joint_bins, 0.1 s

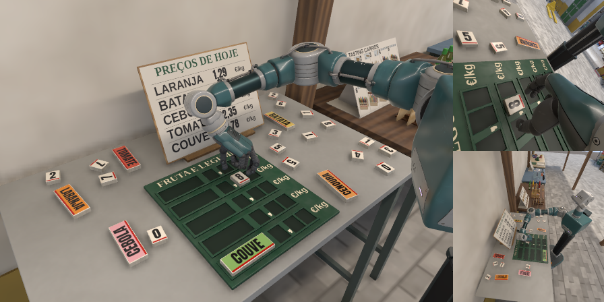R joints 84 34 -97 77 110 -107 -140, 492 -163 951, 1 0 -100, -100 -8 -1, 54, tips 15 12 124, 24 81 125, 7 81 125, -10 40 66, -21 39 59. Torso joints 751. Base. Camera 323 569 1536, 22 -79 -58, -96 -29 3

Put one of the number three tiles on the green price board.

128 128 128 128 128 128 128 144 128 128 128 128 128 128 128 128 128 128 128 128 128 128 128 128 124 115 135
